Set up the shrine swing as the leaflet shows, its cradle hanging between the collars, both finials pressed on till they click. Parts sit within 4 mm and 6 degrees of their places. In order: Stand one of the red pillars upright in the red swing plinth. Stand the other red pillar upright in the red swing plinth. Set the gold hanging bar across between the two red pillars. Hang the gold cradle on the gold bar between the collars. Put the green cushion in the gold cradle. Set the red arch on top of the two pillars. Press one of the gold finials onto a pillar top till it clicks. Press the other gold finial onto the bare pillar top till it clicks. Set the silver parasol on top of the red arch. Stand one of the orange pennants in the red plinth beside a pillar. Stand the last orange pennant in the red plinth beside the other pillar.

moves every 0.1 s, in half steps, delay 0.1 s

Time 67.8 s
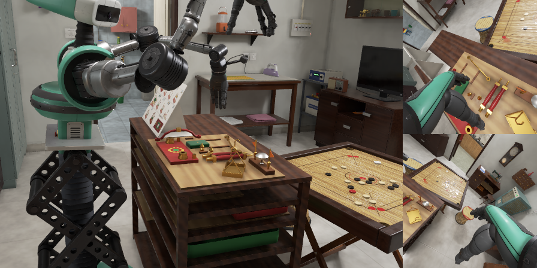C517 R534506520500600499593500537096t515488623i521606624m504606625r487607622l472604602e478528481 L525582632504595468493468405096t515512623i521394624m504394625r487393622l472396602e443519658

L500500500500500500500
Li501500500r500507501l500501501
Li502500500m501500500r500533498l502518507
Lm502500500r502562474l505549500
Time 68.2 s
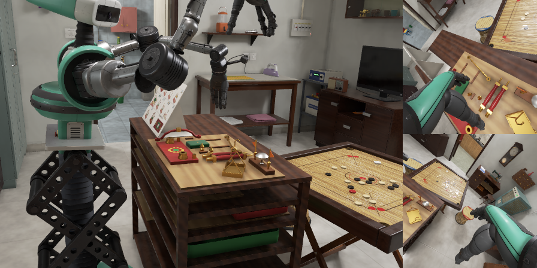C517 R534506520500600499593500537096t515488623i521606624m504606625r487607622l472604602e478528481 L525582632504595468493468405096t515512623i522395624m504394625r487404623l472400604e443520658

Li502500500r502555453l507563474
Lr503532452l505544454
Ll503517458
hold
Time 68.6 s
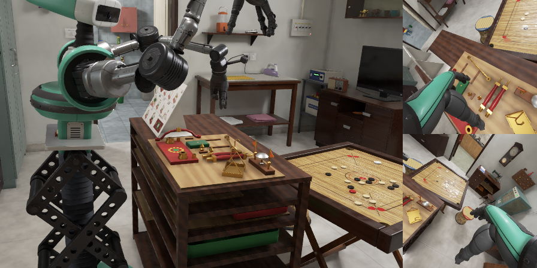C517 R534506520500600499593500537096t515488623i521606624m504606625r487607622l472604602e478528481 L525582632504595468493468405096t515512623i524395624m506394625r490460572l478462567e443520658

Ll501500496
R500504500500498500500 L500504500500498500500t500495501i500508501m500505500r500499495l500500498
R502512500500494500500e490504486 L500514500500496500500t500490501i500514501m500511500
R504524500500488500500e480508474 L502532502498492502500t500489501i500514501m500512500
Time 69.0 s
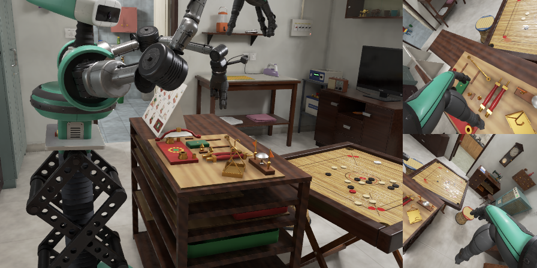C517 R534507520500600499592500539096t515488623i521606624m504606625r487607622l472604602e477528480 L525583632505595468495468405092t515507624i524403626m506399625r490460567l478461560e444520657

R506540500502478498500 L502552504496486502500t500487500i500511500m500512500
R508556500502472498500 L504572506494482502500t500488500i500511500m500512500
R510566500504466498500 L506586506494478502500t500487500i500511500m500512500
R510572500504462498500 L506596506494474502500t500487500i500511500m500512500
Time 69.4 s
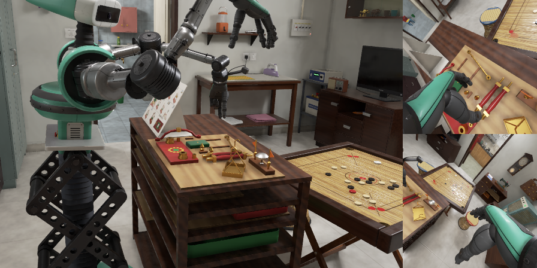C517 R535518521501600500583499556096t515488623i521606624m504606625r487607622l472604602e473534473 L526598633507593465507464407061t515492624i524418626m506414625r490460566l478461560e446529657

R510572498502462498500 L506598506494474502500t500488500i500512500m500512500
R510572498502464498500 L506594506494476504500t500490500i500505500m500512500e514556478
R512572500504464498500 L504582506494478504500t500491500i500506500m500505500e510550478
R512572500504462498500 L502564506496482502500t500498500m500505500e508540482
